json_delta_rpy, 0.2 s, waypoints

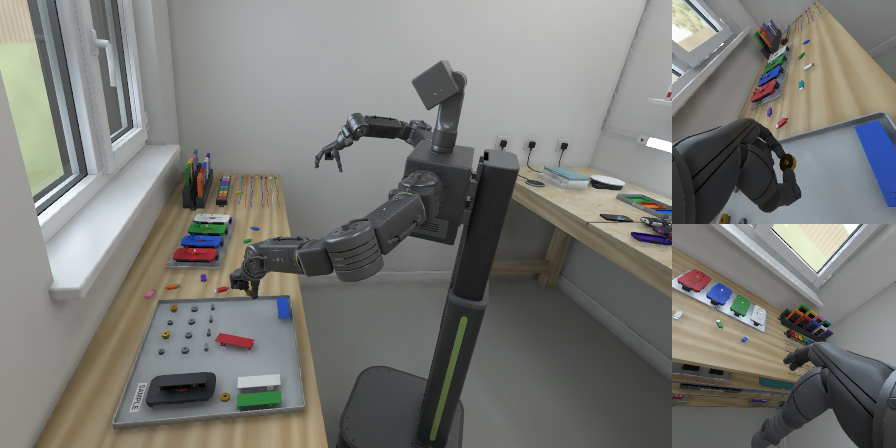R 481 -266 1083, 0 -1 -100, 100 0 0, 81, tips 13 -11 103, 20 90 104, 5 89 105, -8 34 55, -18 33 50. L 466 353 877, 0 1 -100, -87 49 0, 8, tips 15 -24 90, 15 -53 92, 5 -37 57, -8 -34 51, -18 -34 45. Base. Camera -20 1140 1525, 28 -87 -42, -94 -34 8

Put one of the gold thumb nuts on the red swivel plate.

{"right": {"position": {"x": -1.1, "y": 0.3, "z": 0.5}, "grip": 0.99, "thumb": {"thumb_x": 0.0, "thumb_y": 0.0, "thumb_z": 0.2}, "middle": {"middle_x": 0.0, "middle_y": 0.2, "middle_z": 0.0}, "ring": {"ring_x": 0.0, "ring_y": 0.3, "ring_z": -0.6}, "little": {"little_x": 0.1, "little_y": 0.1, "little_z": -0.6}}, "left": {"position": {"x": -0.8, "y": 0.3, "z": 0.2}, "grip": 0.07, "thumb": {"thumb_x": 0.0, "thumb_y": -1.1, "thumb_z": -0.8}, "index": {"index_x": 0.5, "index_y": 2.8, "index_z": -1.0}, "middle": {"middle_x": 0.0, "middle_y": 0.0, "middle_z": 0.7}, "ring": {"ring_x": -0.2, "ring_y": 0.7, "ring_z": 0.8}, "little": {"little_x": 0.3, "little_y": 0.0, "little_z": -0.2}}, "base": {"forward": 6.1, "left": 0.0, "turn_left": -1.4}}
